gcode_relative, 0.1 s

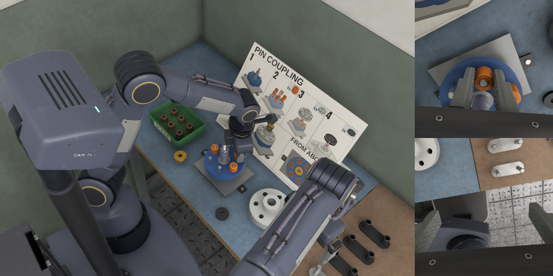R 351 -230 276, 0 0 -100, 0 -100 0, 110. L 450 118 81, 0 0 -100, -42 -91 0, 22. Base. Camera -32 -420 1133, 34 49 -80, 82 -57 0

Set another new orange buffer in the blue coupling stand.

T2 G91 G1 X0.0 Y0.0 Z0.0 A0.0 B0.0 C0.0 S9.8
